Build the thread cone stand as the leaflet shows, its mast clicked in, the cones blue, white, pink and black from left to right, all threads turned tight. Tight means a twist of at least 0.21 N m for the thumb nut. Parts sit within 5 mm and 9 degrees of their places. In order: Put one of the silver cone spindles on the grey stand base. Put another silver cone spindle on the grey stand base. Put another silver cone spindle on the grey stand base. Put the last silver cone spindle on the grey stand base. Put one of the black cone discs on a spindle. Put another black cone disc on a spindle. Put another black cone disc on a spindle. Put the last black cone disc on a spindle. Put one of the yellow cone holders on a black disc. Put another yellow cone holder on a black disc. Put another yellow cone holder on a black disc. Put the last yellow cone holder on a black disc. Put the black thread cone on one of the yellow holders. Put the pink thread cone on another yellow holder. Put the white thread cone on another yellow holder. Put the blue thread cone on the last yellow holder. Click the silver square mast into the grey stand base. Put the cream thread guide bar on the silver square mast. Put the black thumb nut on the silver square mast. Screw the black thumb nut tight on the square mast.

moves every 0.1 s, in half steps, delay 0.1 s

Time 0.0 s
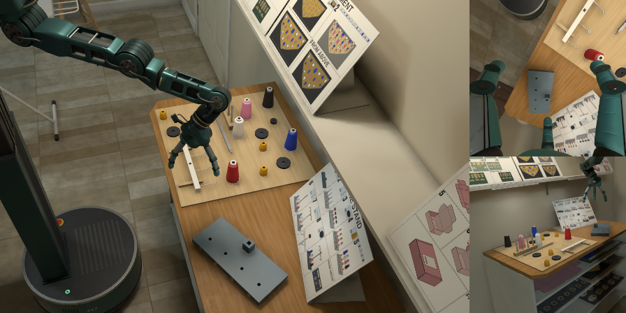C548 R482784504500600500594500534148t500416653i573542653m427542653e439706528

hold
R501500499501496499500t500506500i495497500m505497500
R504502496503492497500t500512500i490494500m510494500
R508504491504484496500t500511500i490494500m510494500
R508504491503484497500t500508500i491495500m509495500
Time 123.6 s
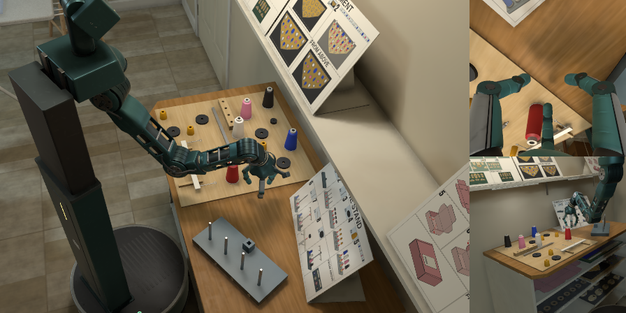C548 R537838521499600501414500449066t500459652i535520652m464521652e465809523

hold
hold
hold
R510502513
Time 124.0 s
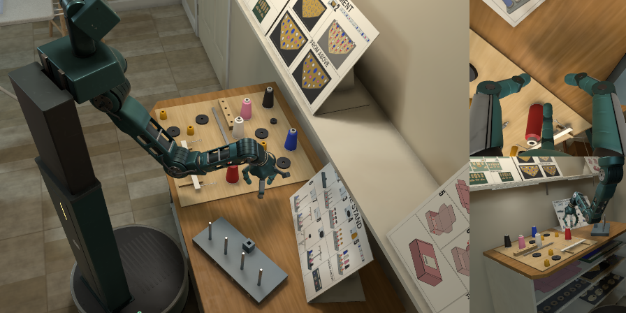C548 R537837521499600501414500449066t500459652i535520652m464521652e465810522

R524502527
R542502546500498500500
R555502562
R560502573500498500500
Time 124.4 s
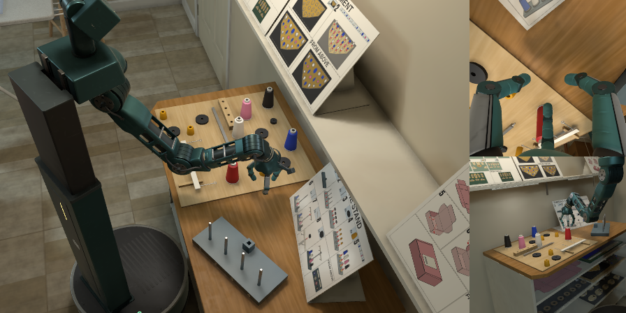C548 R545838530498600501415499448066t500459652i535520652m464521652e470806526

R560502578501498499500
R555500584501496499500
R551500588500496497500
R544500593499496499500
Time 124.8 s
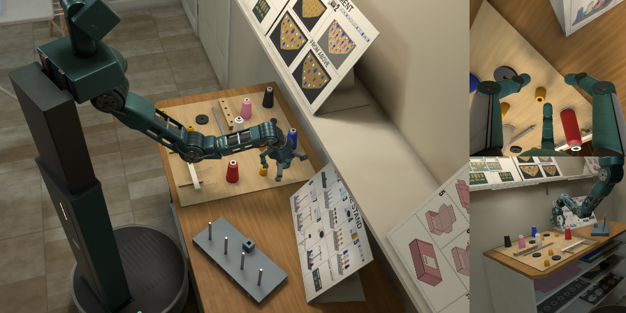C548 R557838547498600502416499446066t500459652i535520652m464521652e479798534

R538500593497496497500
R532504587499496496500
R526514576500496497500
R516526546
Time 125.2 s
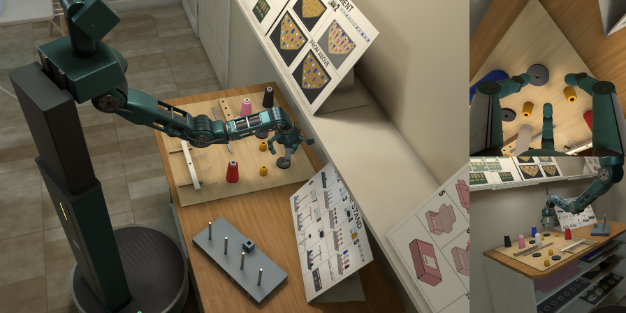C548 R563839563499600500417499444066t500459652i535520652m464521652e484791542

R506532517
R500524500
R499510499
hold
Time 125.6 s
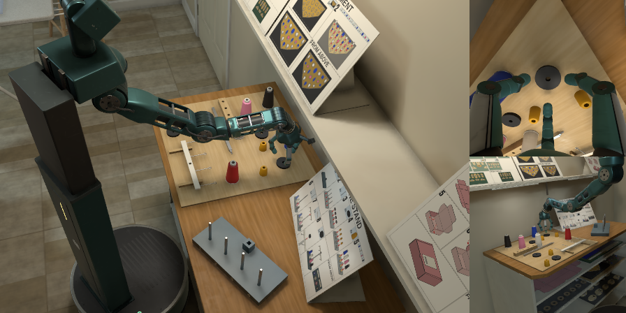C548 R564844567499600500417499444066t500459652i535520652m464521652e485788545

hold
R500512500
R500524500
R500536500
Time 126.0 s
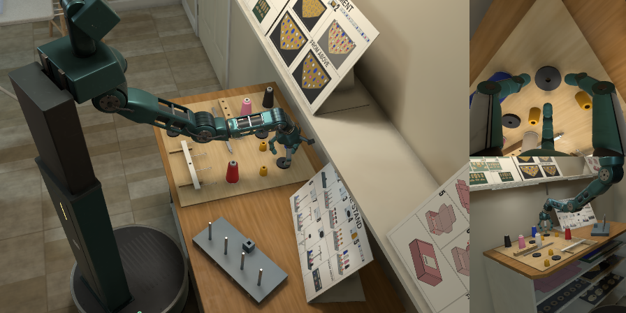C548 R564846567499600500417500444066t500459652i535520652m464521652e485789545

R500540500
R500538500
R500528500
R500514500
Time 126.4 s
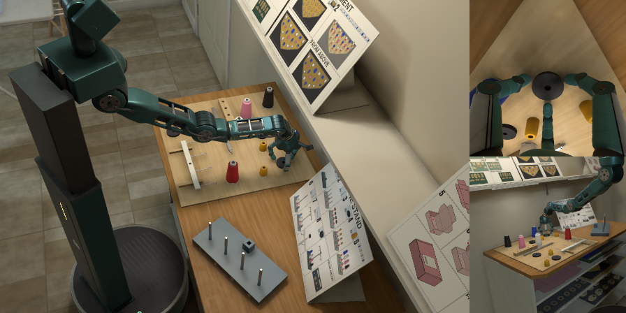C548 R564854567499600500417500444066t500459652i535520652m464521652e486788545

hold
Ri501500501
Rt500502500i499499501m502499500
Rt500508500i494496500m507496500
Rt500502500i499500500m501499500
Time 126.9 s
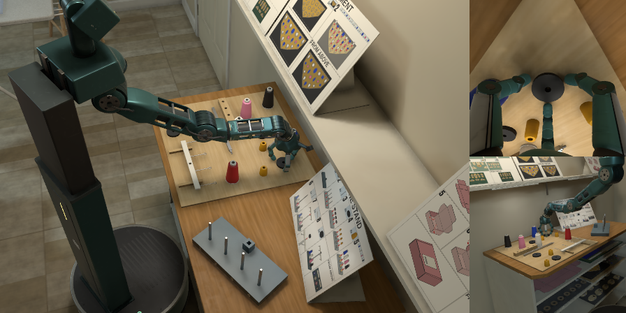C548 R564854567500600500417500444062t500462652i535520652m466520652e486788545

Rt500503499i493496499m506497499
R499506501500498500500t500506498i488493497m510494497
Rt500509498i486492497m512493497
hold
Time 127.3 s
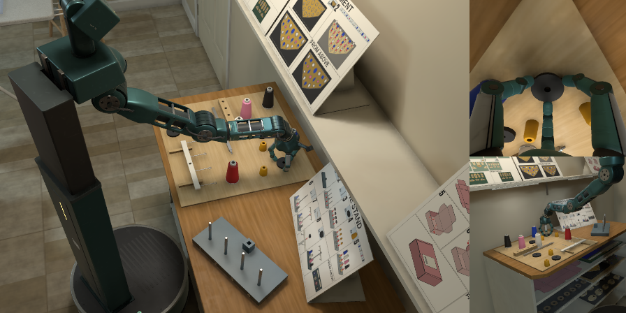C548 R564854566500600500418500443052t500466651i530517651m471516651e486788545

Rt500507499m508495498
R499502501
R500490503
R500470503
R500444500
R499428499
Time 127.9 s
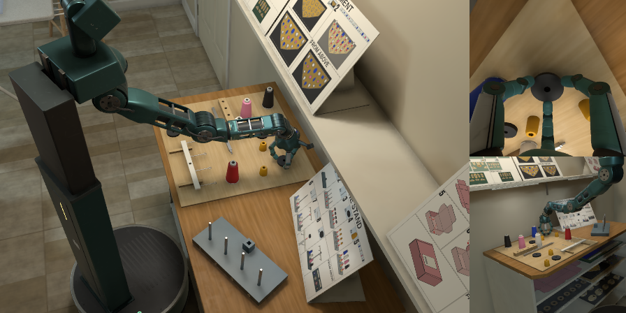C548 R565850567500600500418500443051t500466652i529517652m472516651e485788545

R499420499
R500420500
R500436500
R501454501
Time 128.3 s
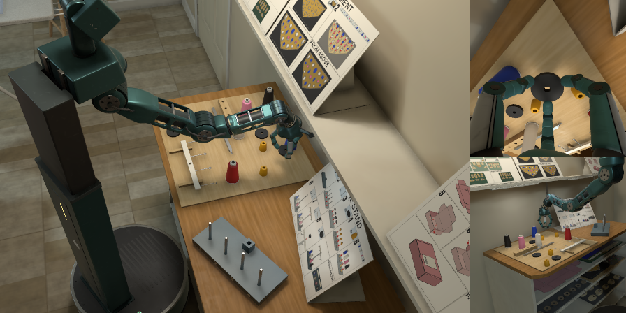C548 R564834567500600500418500443051t500466652i529517652m472516651e485788545

R500476500
R500490500
Rm507494498
Rm507494498
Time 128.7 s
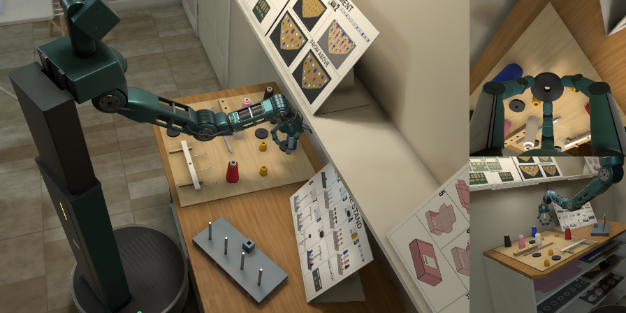C548 R564830567500600500418500443051t500466652i529517652m472516651e487786545

R500500497m507494498
R500498483500502500500m507494498
R500498460m507494498
R496496432501504501500m507494497
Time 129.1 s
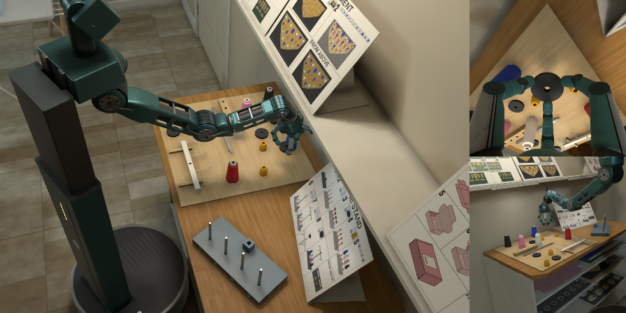C548 R564829564500600500417500444051t500466652i529517652m472516652e487786545

R495494408501504501500m507493497
R493490395500504500500i492494498m507493497
R490492393500504500500i492494498m507493498
R485492393500506500500i492494498m507493498
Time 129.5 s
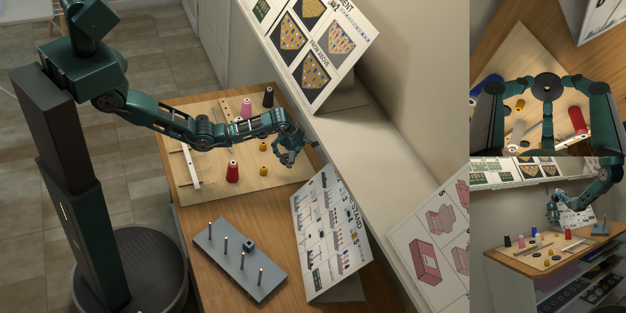C548 R563828545500600501416500446051t500466652i529517652m472516652e486789535

R479490393i491494497m507493497
R475490394499504501500i491494497m507493497
R472490394i492494497m507493497
R468490396500504500500i492494497m506493497
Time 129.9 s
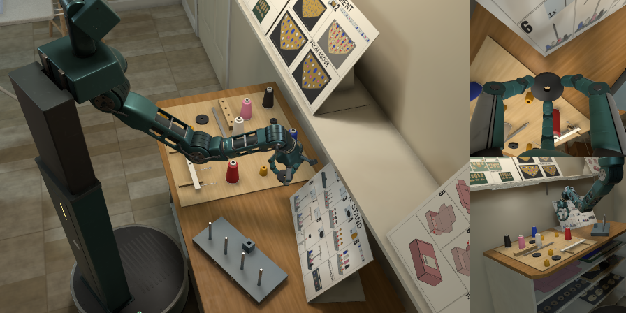C548 R559826523500600500414500449050t500466652i529517652m472516652e483792524

R465492396500506500500i492494497m506493497
R470492396500512500500i492494497m506493497
R480488394500520500500i492494497m506493497
R489486394500528500500t500508498i492494498m506493498
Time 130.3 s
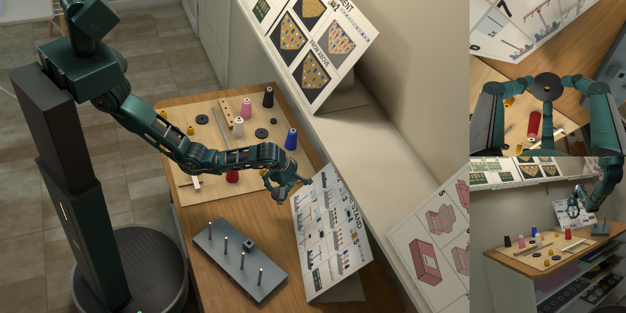C548 R552824501500600501411501454051t500466652i529517652m472516651e480794513

R492488391499534501500i492494498m506493498
R490488393499536501500i492494498m506492498
R486486391499534499500i492494497m507492497
R480486394499534499500i492494497m507492497
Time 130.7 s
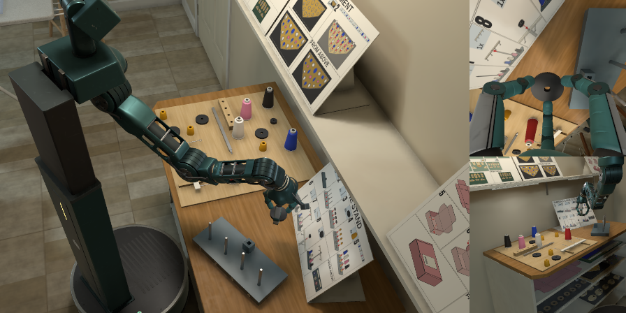C548 R550822479500600501403500477051t500466652i530517652m472516652e479790502

R475486394499534499500i492494497m506492497
R470486396499532499500i492494497m506492497
R468486396497532500500i492494497m506492497
R465486399497532500500i492494497m506492497
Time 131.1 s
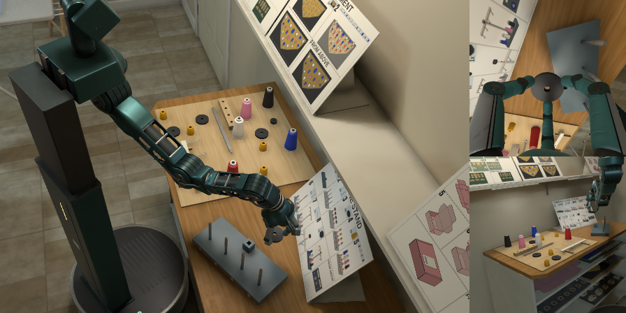C548 R545819457501600500400501500050t500466652i529517652m472516651e476786492

R461486400499532499500i492494497m506492497
R456492404499532499500i492494497m506492497
R461500417499528499500i493494498m506492498
R475518448500516500500i493494498m506492498
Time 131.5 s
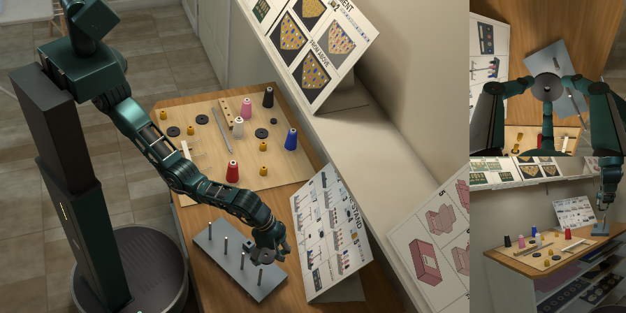C548 R537817436501600500403501523050t500466652i529517652m472516651e473781483

R490532479499506501500i493494498m506492498
R499528499i492494497m506492497
Rt500508497i492494497m506492497
R500498500499500499500i493494497m506492497
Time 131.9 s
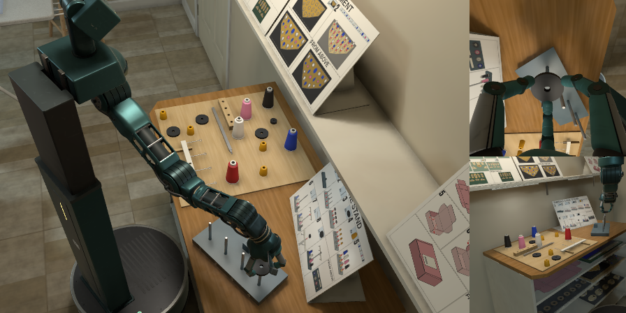C548 R535822432500600499404501528051t500466652i530517652m472516652e470781480

Ri493494497m506492497
Ri493494498m506492498
R500502500i493494498m506492498
R501512501i493494498m506492498
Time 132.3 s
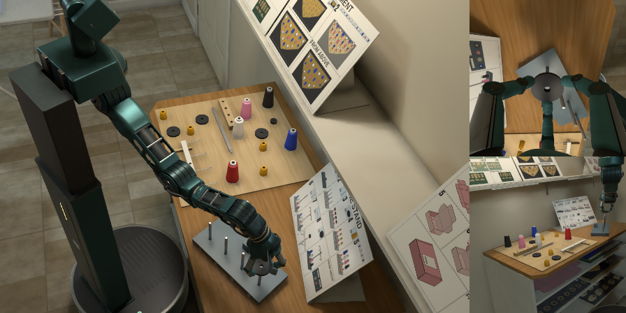C548 R534822431501600499404501528051t500466651i530517652m472516652e470781481

R501522501500500503500i493494498m506492497
R500524500i493494498m506492497
R501522499i493494498m506492497
R500530500i493494498m506492498
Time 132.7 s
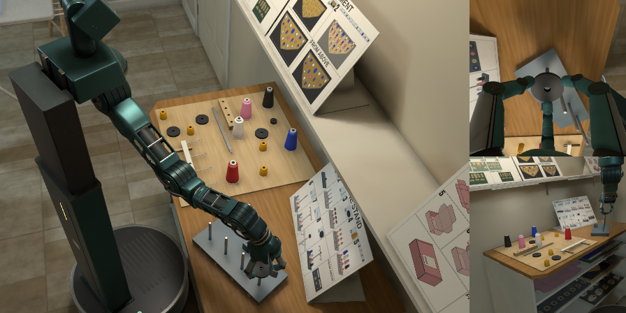C548 R535826431500600499404500528051t500466651i530517652m472516652e470781481

R500544500i493494498m506492498
R499560501i493494498m506492498
R500570500i493494498m506491497
R500570500i493494498m506491497
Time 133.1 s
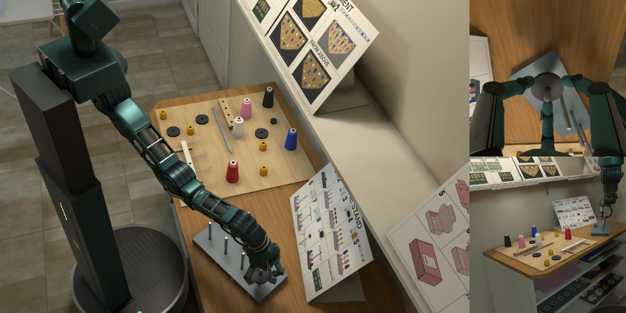C548 R535836431499600499404500528051t500466651i530517652m472516652e470783481

R500560500i493494498m506491497
R500546500i493494498m506491497
R500532500i493494498m506491497
R500516500i493494497m506491497
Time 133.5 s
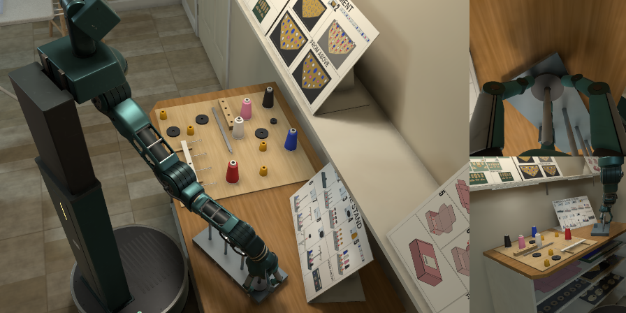C548 R535848431500600499404500528051t500466651i530517652m472516652e470783481

Ri493494497m506491497
Ri493494498m506491497
Ri493494498m506491497
Rt500506498i495496498m504494498
Rt500502500i498498500m502498500
Rt500499500i501500500m499500500
Rt500499500i501501500m499501500
Rt500498500i502501500m498501500
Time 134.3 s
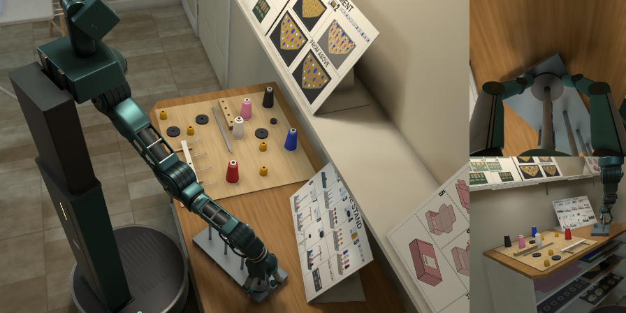C548 R535849431500600499404500528055t500464652i531518652m470517652e470783481

Rt500498500i502501500m498501500
Rt500497500i503502500m497502500
Rt500499500m497502500
Ri503502500m497502500
hold
R500498500
R500480500
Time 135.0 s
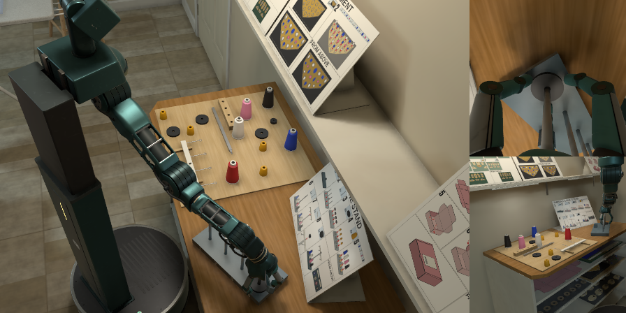C548 R535849431500600499404500528060t500462652i534520652m468519651e470783481

R500458500m498501501
R500432500t500499500
R500414503t500497500m498501500
R506402508500498500500m499501500
